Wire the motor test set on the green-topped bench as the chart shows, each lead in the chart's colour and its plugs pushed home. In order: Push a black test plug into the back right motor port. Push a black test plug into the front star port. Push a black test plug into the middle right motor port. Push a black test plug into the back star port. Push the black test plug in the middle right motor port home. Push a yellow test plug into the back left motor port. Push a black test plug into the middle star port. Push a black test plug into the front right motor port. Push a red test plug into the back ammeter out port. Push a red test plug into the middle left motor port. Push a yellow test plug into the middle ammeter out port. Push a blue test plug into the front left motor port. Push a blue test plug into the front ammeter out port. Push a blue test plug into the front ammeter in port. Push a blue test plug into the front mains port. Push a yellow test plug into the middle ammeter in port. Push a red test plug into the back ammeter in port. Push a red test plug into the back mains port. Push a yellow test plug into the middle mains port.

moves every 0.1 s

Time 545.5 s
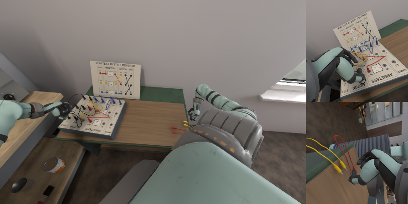C549 R573656350455589496507499400012t515522591i514557591m506536562e600589308 L401618325538593501504500400011t514478590i514443592m506464562e400583229 E454546

R499523499
R499512499
R499503499
R500499498
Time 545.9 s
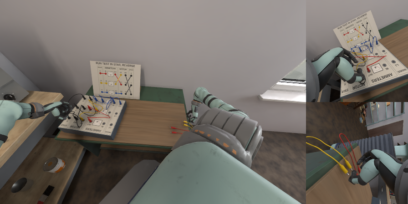C549 R573661350456590497507499400012t515522591i514557591m506536562e597594309 L401618325538593502504500400011t514478590i514443592m506464562e400583230 E454546

hold
R500499499
R498507499500497503500
R497517498500494507500
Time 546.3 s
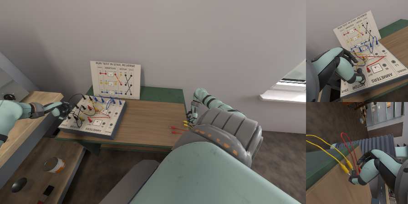C549 R573664350453588495510500400012t515522591i514557591m506536562e596595309 L401618325538593502504500400011t514478590i514443592m506464562e400583230 E454546

R496522498500493508500
R496523497500493507500
R497519497500495504500
R499513498
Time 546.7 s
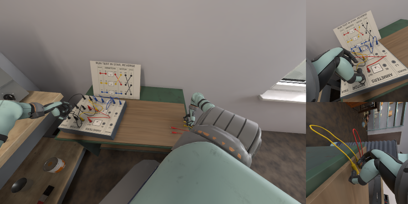C549 R571673350445583490518500402011t515522591i514556590m506536562e587602312 L401618325538593502504500400011t514478590i514443592m506464562e400583230 E454546

R500507499
hold
Ri500500501
hold
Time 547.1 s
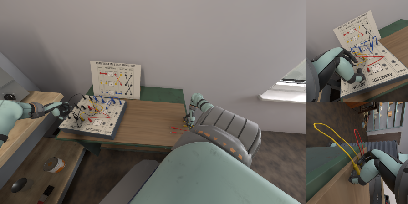C549 R572674350446583489518500402012t515522591i514557591m506536562e586603314 L401618325538593502504500400011t514478590i514443592m506464562e400583230 E454546

Ri500499502
Rt500505500i500496501
hold
Ri501495500
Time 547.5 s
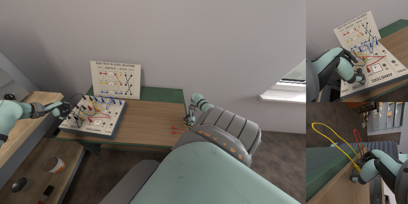C549 R572674350446584489519499402007t515526591i514555592m506536562e586603314 L401618325538593502504500400011t514478590i514443592m506464562e400583230 E454546

Ri501495500
Ri500496500
Rt500501500i500496501
R498501498i500496501
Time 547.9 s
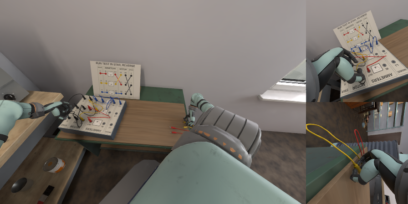C549 R572674350446584490519500402003t514527590i515551591m506536562e586603313 L401618325538593502504500400011t514478590i514443592m506464562e400583230 E454546

Rt500502501
Rt501501500i501496500
Rt501502499i500498499
Rt501506497i501494497m500500498
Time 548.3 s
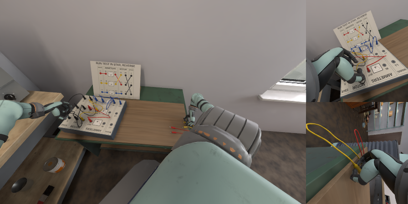C549 R572674350446584490518500402003t514528590i515549591m506536562e586603313 L401618325538593502504500400011t514478590i514443592m506464562e400583230 E454546

Rt502509496i502492496m500500497
hold
R499500499i501492497m500500497
Rm500500497
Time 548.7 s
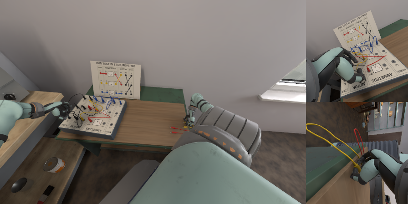C549 R572674350446584490518500402000t515530589i516549590m506536559e586603313 L401618325538593502504500400011t514478590i514443592m506464562e401583230 E454546

Rt501507497i501492497
Rm500500497
hold
hold
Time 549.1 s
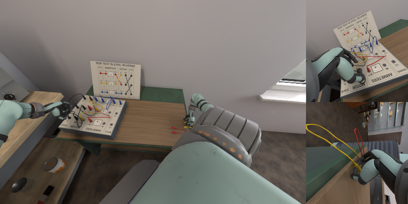C549 R571674350446584490518500402000t515530589i516549590m506536555e586603313 L401618325538593502504500400011t514478590i514443592m506464562e401583230 E454546

Rm500501498
hold
R500496500
R499485500500501500500
R496472499501505497500t501505498i501493498m500501499
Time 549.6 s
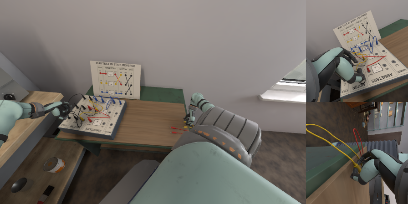C549 R571672350446584490518500402000t515530589i516548591m506537553e588602312 L401618325538593501504500400011t514478590i514443592m506464562e400583230 E454546

R489464498501512492500
R482460497501518489500t501506497i501493496
R478459498500521487500t501508496i501492495e521480490
R477459498498523487500
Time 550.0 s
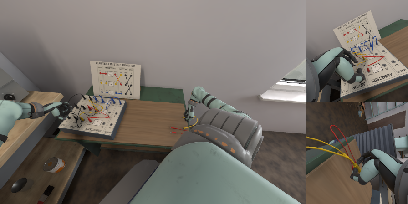C549 R566658350458591502498501400001t515529590i517548591m506538553e599593306 L401618325538593502504500400011t514478590i514443592m506464562e400583230 E454546

R476459499497523487500t501509496i500491495
R476460500495523487500
R474462500494523487500
R470468500493523487500
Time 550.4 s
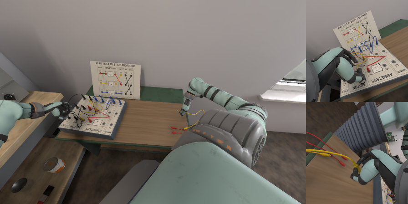C549 R554640350484598508460501409001t514529589i515548591m506538553e604581309 L401618325538593501504500400011t514478590i514443592m506464562e400583230 E454546

R461481501492523488500
R453492502491523489500
R449497502491523490500
R449498502490523490500e474507527
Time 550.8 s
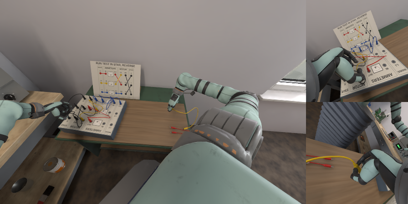C549 R538635351502600499434501425001t514529589i515548591m506538553e598577321 L401618325538593502504500400011t514478590i514443592m506464562e400583230 E454546

R450497502489523491500
R450497502488524493500
R450498502488524494500
R450498503487523495500
